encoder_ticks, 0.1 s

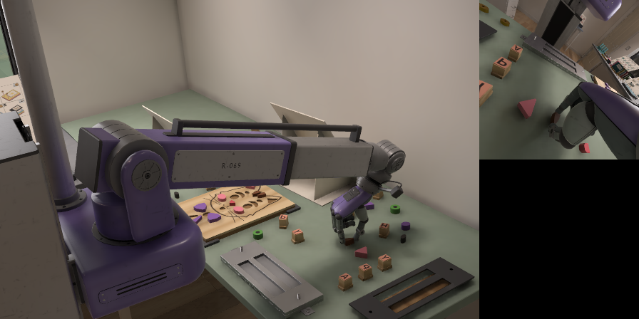R joints -8 72 224 14 -106 -158, 602 103 20, 0 0 -100, -97 26 0, 5, tips 15 29 121, 16 64 122, 6 34 81, -8 30 73, -16 31 64. Torso joints 702. Base. Camera -182 -1002 883, 38 83 -42, 89 -45 -9
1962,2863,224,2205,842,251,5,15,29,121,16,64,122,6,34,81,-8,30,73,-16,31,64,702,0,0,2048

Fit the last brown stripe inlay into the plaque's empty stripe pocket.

1962,2863,224,2205,842,251,0,16,39,118,17,53,120,6,33,77,-8,29,69,-15,30,60,702,0,0,2048
